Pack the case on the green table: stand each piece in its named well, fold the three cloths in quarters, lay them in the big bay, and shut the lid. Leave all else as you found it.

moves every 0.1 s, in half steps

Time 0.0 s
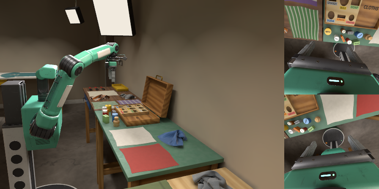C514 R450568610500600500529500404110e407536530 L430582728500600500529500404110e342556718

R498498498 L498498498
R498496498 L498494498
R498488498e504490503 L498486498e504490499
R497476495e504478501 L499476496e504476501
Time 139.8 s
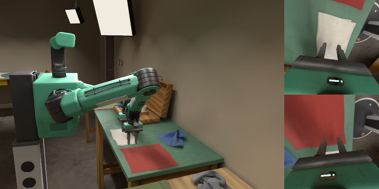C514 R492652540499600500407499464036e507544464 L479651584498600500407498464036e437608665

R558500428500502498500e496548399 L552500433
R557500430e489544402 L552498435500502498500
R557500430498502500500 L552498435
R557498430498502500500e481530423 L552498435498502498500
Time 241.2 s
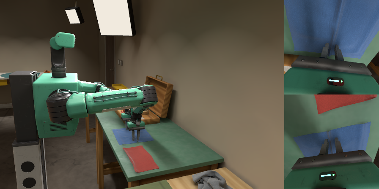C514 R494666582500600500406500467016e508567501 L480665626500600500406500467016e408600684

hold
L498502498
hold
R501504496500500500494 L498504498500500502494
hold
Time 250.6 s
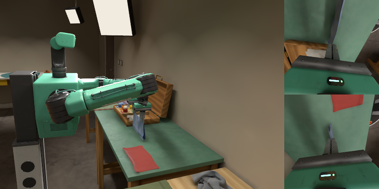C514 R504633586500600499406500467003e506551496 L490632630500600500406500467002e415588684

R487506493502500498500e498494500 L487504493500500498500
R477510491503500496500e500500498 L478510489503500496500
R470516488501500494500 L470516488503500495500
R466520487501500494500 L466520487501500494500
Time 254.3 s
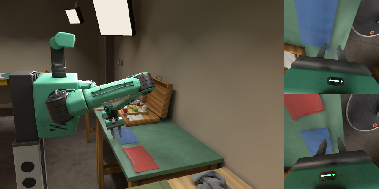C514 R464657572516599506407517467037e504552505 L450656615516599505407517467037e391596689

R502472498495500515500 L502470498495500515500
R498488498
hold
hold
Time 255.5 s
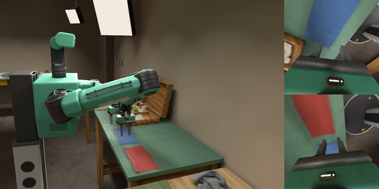C514 R481642548501600501406501467037e507544469 L457647614502600501424502435061e401595687

R553480421 L521490488497466504540
R555486419 L521492486500468502538
R553490421e480504408 L519496486500468502500
R555492421e476504409 L517498487500468500500
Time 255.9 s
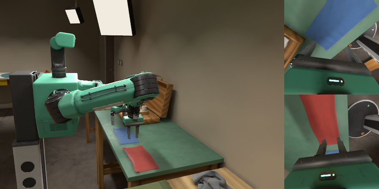C514 R493639532500600501406501467037e504544447 L462646612500600500443500418104e406597685

R555494421e472508415 L515498487500468500500
R555494419e470512416 L515498487500466500500
R555492419500500502500e469514424 L517500485500466500500
R555492421e467514430 L517502485500468500500
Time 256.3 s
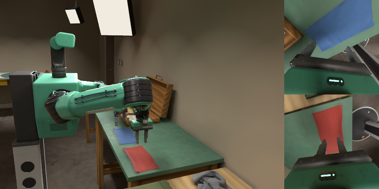C514 R505637515500600501406500467037e497546428 L466646609500600500465500406104e411599683

R552494423e468530428 L515502485500468500500
R554492423e467540430 L516502483500468498500
R553494421e467534440 L518502483502468498500
R553494421 L518502483500466500500
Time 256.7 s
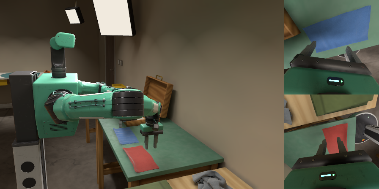C514 R518636498499600501406500467037e489553413 L470647606500600500488500401104e416601681

R555492421 L515502485500466500500
R554492423 L515504485500468500500
R552492425 L517504485500468500500
R554492423e479508475 L518504483500468500500e526504485
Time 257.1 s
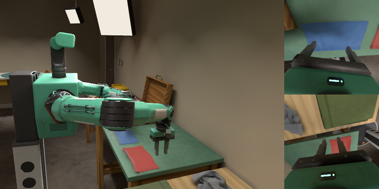C514 R528635484499600501406500467037e482557404 L473648603500600500510500400104e421603678

R549492430e483504482 L515502485500470500500
R541494441e489514485 L511502488500474500500
R527496459e492520488 L507502493500482498500
R515496475e499516496 L505500495500490498500
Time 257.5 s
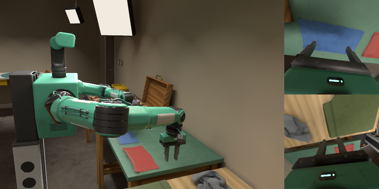C514 R539634469499600501406500467037e479560400 L477649600500600500532500405104e425604675

R506496489 L500498498500496500500
hold
R498498502
hold
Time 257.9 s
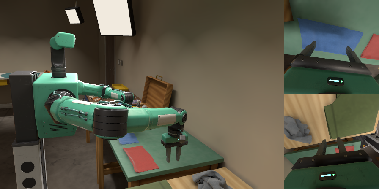C514 R541634467500600501406500467037e478561399 L478649599500600500534501406104e425604675

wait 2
R497498504
L497500504
R497496504
hold
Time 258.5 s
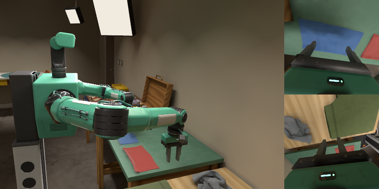C514 R541634468500600500406500467037e479561399 L478649600500600500534500406104e425604675

hold
hold
L496506501
L494516501
L491526502
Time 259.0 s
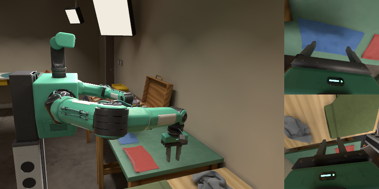C514 R541634468500600500406500467037e479561399 L477651600500600500533500406104e424605675

L489534502500502500500
L489538502
L492538500500502498500
L494534501
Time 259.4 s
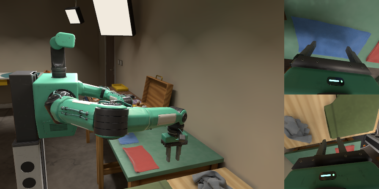C514 R541634468500600500406500467037e479561399 L476657600500600500533500405104e422608675

L498528502
L498520502
L498514500
hold
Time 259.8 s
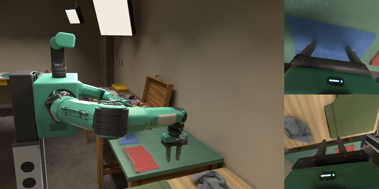C514 R541634468500600500406500467037e479561399 L476663600500600501532500405104e421611675

hold
L498498502
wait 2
L498502500
L498504500
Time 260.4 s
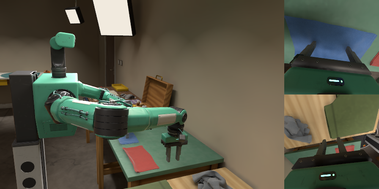C514 R541634468500600500406500467037e479561399 L476664600500600501532500405104e421611675

L498504502
L498504502500500500490
L498506502500500500490
L498508502
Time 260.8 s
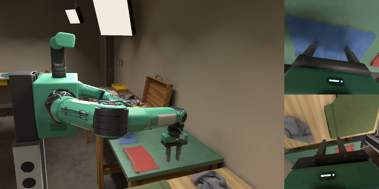C514 R541634468500600501406500467037e479561399 L476665600500600500532500405094e421611675

L498506502
L498506502500500500492
hold
R498498502
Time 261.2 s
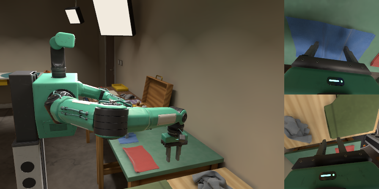C514 R541634468500600501406500467037e479561399 L476665600501600500532500405087e421611675

hold
L498504502500500502490
hold
L498506502
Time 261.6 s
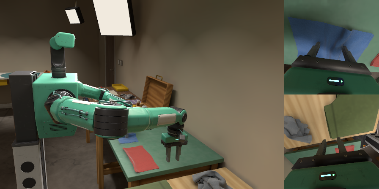C514 R541634468500600500406500467037e479561399 L476665600500600500532500405077e421611675

hold
L498506502500500500490
hold
hold
hold
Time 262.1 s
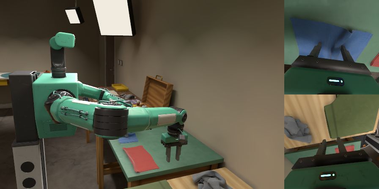C514 R541634468500600501406500467037e479561399 L476665600500600500532500405068e421611675

L496504501500500500490
hold
L498506502
hold
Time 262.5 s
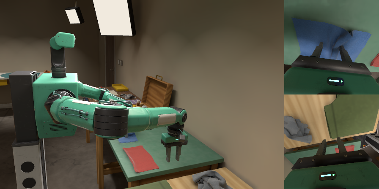C514 R541634468500600501406500467037e479561399 L476665600500600500532500405058e421611675

L496506501500498500490
hold
hold
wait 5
L498504502500500500490
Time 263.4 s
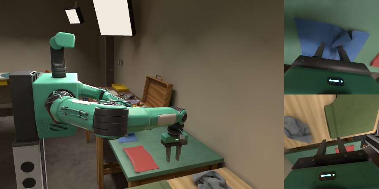C514 R541634468500600501406500467037e479561399 L476665600500600500532500405048e421611675

L498504502500500500490
L496506501500500502490
hold
L498506500500500500500
hold
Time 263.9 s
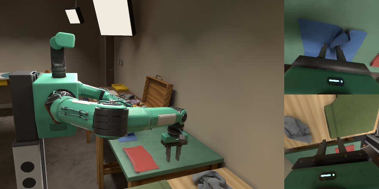C514 R541634468500600501406500467037e479561399 L476665600500600500532500405031e421611675

L496504501500500500491
hold
L498506502
hold
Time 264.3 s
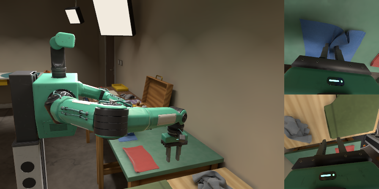C514 R541634468500600501406500467037e479561399 L476665600500600500532500405022e421611675

L496506501500500500492
hold
hold
hold
L498504500500500502493
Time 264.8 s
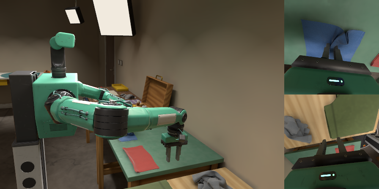C514 R541634468500600501406500467037e479561399 L476665600500600500532500405015e421611675

hold
L498506502
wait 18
L498504502
hold
L498506502
hold
hold
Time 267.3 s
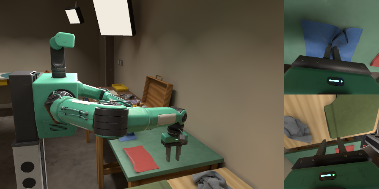C514 R541634468500600501406500467037e479561399 L476665600500600500532500405008e421611675

hold
hold
hold
hold
hold
hold
L498504502
hold
L498506502
hold
hold
hold
hold
hold
hold
hold
L498504502
hold
L498506502
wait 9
L498504502
hold
hold
L498498502
L498494502
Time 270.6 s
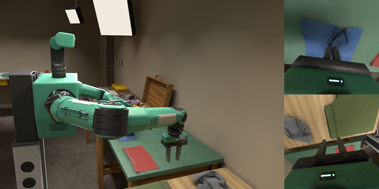C514 R541634468500600501406500467037e479561399 L476665600500600500532500405008e421611675

L498484502
L498472502500500498495
L499458504
L499450504
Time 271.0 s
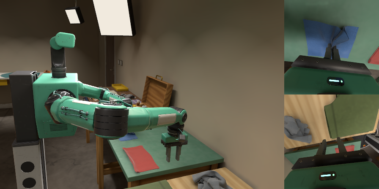C514 R541634468500600500406500467037e479561399 L476659600500600500532500405005e421609675

L500442502
L499438504
L501436504
L501438504
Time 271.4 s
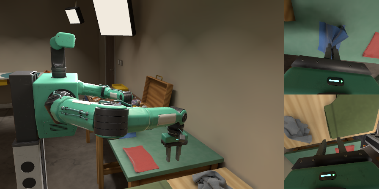C514 R541634468500600500406500467037e479561399 L476647601500600500532500405005e423604676

L499436504
L499438504
L502442513500498502500e507466506
L507446524500496502500e500452512
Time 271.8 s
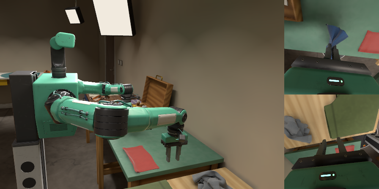C514 R541634468500600500406500467037e479561399 L477634602500600501532501405005e425598677

L511458537498486500500e486448518
L513472546498476500500e478464518
L514486554500472500500
L517492559500474498500
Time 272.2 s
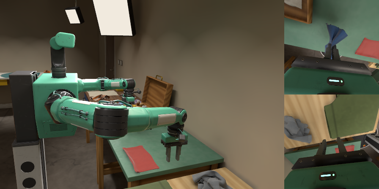C514 R541634468500600501406500467037e479561399 L480627611499600500546500411005e421590681

L518496561500474498500
L516496560500474500500
L516496560502474500500
L517494559502474500500
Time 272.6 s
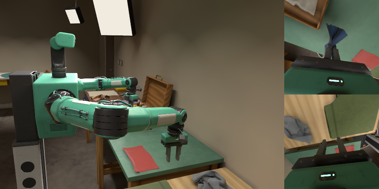C514 R541634468500600500406500467037e479561399 L484626624500600500562500421005e414589684

L517494559500474500500
L517494559500474498500
L516496560500472498500
L517494559500472500500
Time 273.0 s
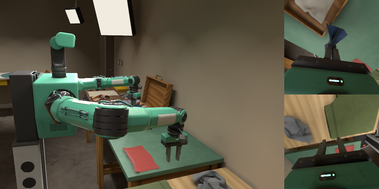C514 R541634468500600500406500467037e479561399 L488625637500600500576500435005e410588686

L517494559500474500500
L517494559502474500500
L517496559502474500500
L518494561500474498500e498492502
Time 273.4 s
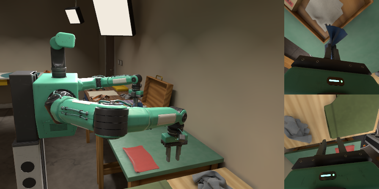C514 R541634468500600500406500467037e479561399 L492624649499600500587500451005e408587686

L521496559500472498500e502490500
L521496557500472500500
L522500551502472500500
L527500548502472498500
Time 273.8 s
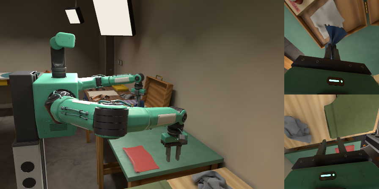C514 R541634468500600500406500467037e479561399 L497624662500600500595500470005e409586686

L528504542500472498500
L530504541500470500500
L531506537502470500500
L534506535502472500500
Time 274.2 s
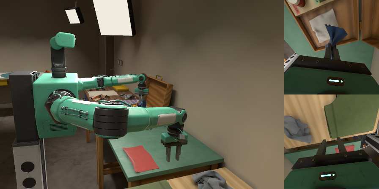C514 R541634468500600500406500467037e479561399 L503625670500600499599500489005e413587685

L536508536500472498500
L535506538500470498500
L533506537502470500500
L532506535502472500500
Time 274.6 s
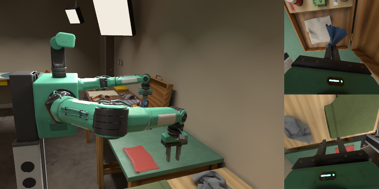C514 R541634468500600500406500467037e479561399 L512627679500600500599501513005e420587682

L530506533500474498500
L529506530500476498500
L523504525502478498500
L518502520502484500500
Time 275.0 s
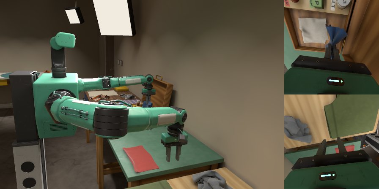C514 R541634468500600500406500467037e478561399 L518629685500600500595500530005e426587678

L512500513500490500500e521490488
L505500507500494500500
L499498504500496498500
hold
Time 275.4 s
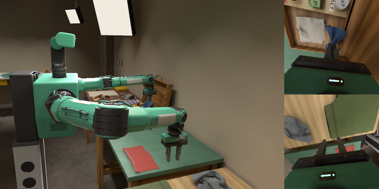C514 R541634468500600500406500467037e478561399 L520629688500600500593500536005e428586677

hold
hold
hold
hold
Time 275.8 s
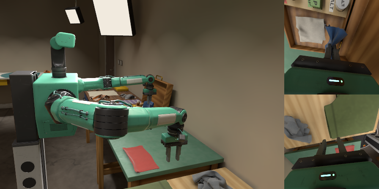C514 R541634468500600500406500467037e478561399 L520629688500600500593500536005e428586677

hold
hold
L498504500500500498500
L498510500503500496500
L500518500504498493500
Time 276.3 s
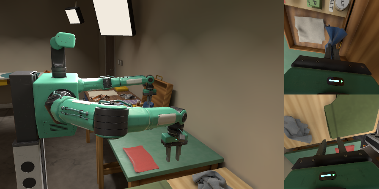C514 R541634468500600500406500467037e478561399 L520630688501600501593498536005e427586678

L500524500504498491500
L498526500502500490500
L494522499502500490500
L485514495504500493500
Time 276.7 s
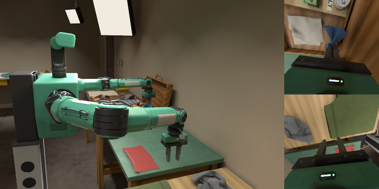C514 R541634468500600500406500467037e478561399 L520636688508600503593492536005e423590680

L477508491
L473506490500500498500
L473504490498500498500
L473502490
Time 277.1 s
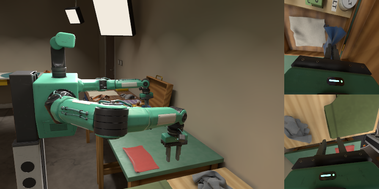C514 R541634468500600500406500467037e478561399 L516638686510599504593489535005e417591683

L473504490500500498500
L473504490
L473504490501498496500
L471504490501498496500
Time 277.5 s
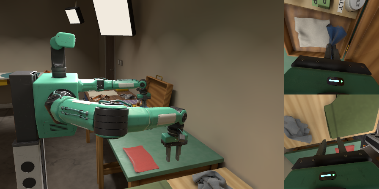C514 R541634468500600500406500467037e479561399 L510639684512599505592487536005e410592685

L471504490501500496500
L475504491
L477504491500500498500
L483502492
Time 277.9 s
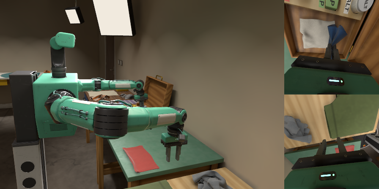C514 R541634468500600500406500467037e479561399 L505640682514599505592485536005e404593687

L489500496500500498500
hold
L496498499
hold
hold
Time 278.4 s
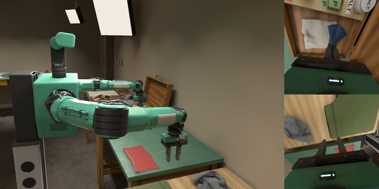C514 R541634468500600500406500467037e479561399 L504641681515599505592484535005e403593687

hold
hold
L494502499501500496500
L491506496503500495500
L483510494504500493500
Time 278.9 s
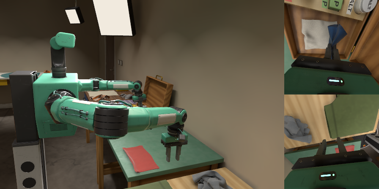C514 R541634468500600500406500467037e479561399 L503641681517598506592482535005e401593688

L481514492504500489500
L479516494505500487500
L479514492504498489500e468494508
L479516492504498489500e470496506
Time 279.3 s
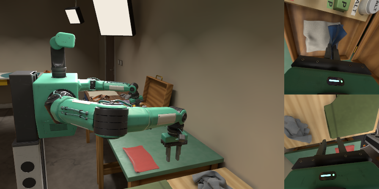C514 R541634468500600500406500467037e479561399 L499645679525596510590473535005e393593690

L481514492504500489500
L481516494505500487500
L481516494505500485500
L479514492505500485500
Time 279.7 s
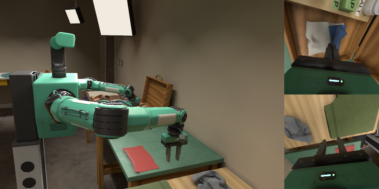C514 R541634468500600500406500467037e479561399 L495649678535593514586462533005e386593691

L479514492505500485500
L481514492505500485500
L481516494505500485500
L481516494505500487500
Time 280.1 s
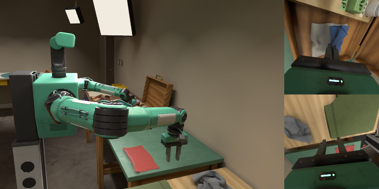C514 R541634468500600500406500467037e479561399 L491653676545588517582452532005e378592691

L483512494504500489500
L487508495504500491500
L491504496
L493502496500500498500
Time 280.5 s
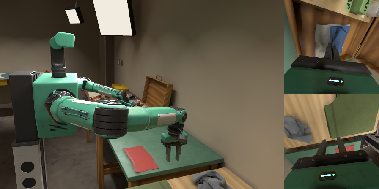C514 R541634468500600500406500467037e479561399 L489655675549585519579447531005e374592691

hold
L498498500
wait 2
L496498499504500493500
L493498496505500487510
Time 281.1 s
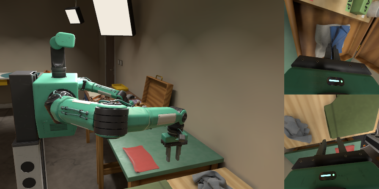C514 R541634468500600500406500467037e479561399 L489655675550585519579447531005e373592691

L489498496505500485507
L491496496505500485515
L489492496504502489500
L487490495504502493513
